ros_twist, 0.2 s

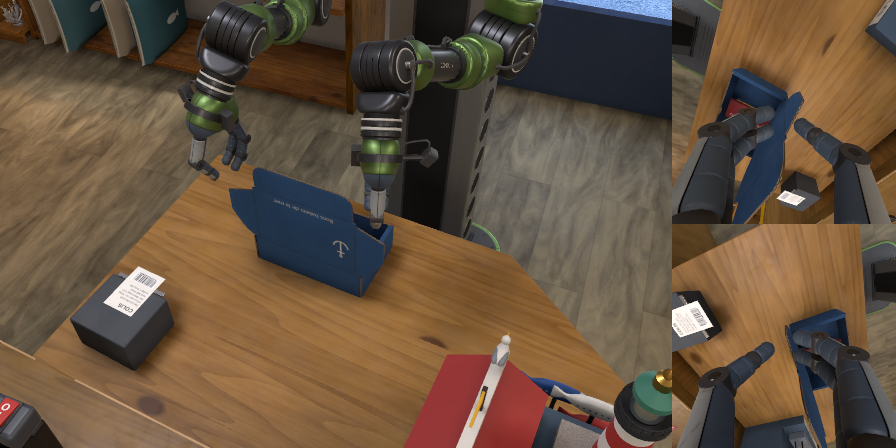R 578 -146 219, 0 0 -100, -97 25 0, 20, tips 0 -19 146, 12 18 146, -12 18 146. L 557 133 216, 1 -2 -100, 91 41 0, 21, tips 0 20 145, 12 -19 146, -12 -18 146. Base. Camera 1255 443 1014, -59 -33 -73, -46 89 -2

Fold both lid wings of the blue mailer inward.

right_twist: {linear: {x: -0.001, y: 0.079, z: 0.000}, angular: {x: 0.00, y: 0.00, z: 0.00}}
right_gripper: {position: 0.022}
right_thumb: {thumb_x: 0.000, thumb_y: 0.000, thumb_z: 0.000}
right_index: {index_x: 0.000, index_y: 0.000, index_z: 0.000}
right_middle: {middle_x: 0.000, middle_y: 0.000, middle_z: 0.000}
left_twist: {linear: {x: 0.051, y: 0.010, z: 0.007}, angular: {x: 0.04, y: 0.04, z: -0.44}}
left_gripper: {position: 0.022}
left_thumb: {thumb_x: 0.000, thumb_y: 0.000, thumb_z: 0.000}
left_index: {index_x: 0.000, index_y: 0.000, index_z: 0.000}
left_middle: {middle_x: 0.000, middle_y: 0.000, middle_z: 0.000}
cmd_vel: {linear: {x: 0.000, y: 0.000}, angular: {z: 0.00}}
